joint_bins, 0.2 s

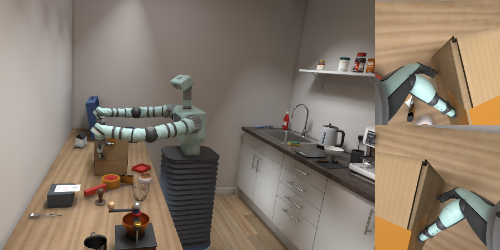R joints 77 39 -53 45 143 -116 90, 571 -159 176, -65 63 -44, 53 -4 -85, 81, tips 13 -10 103, 18 88 105, 4 90 105. L joints 78 38 -54 44 142 -116 91, 572 149 174, -65 -62 -44, -52 -6 85, 81, tips 12 11 103, 18 -89 104, 3 -90 105. Torso joints 266. Base. Camera 634 1809 733, -31 -92 -21, -95 30 9

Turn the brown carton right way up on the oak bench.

126 136 130 148 124 137 135 255 128 128 128 128 128 128 128 128 128 127 134 130 145 123 136 132 255 128 128 128 128 128 128 128 128 128 128 128 128 128
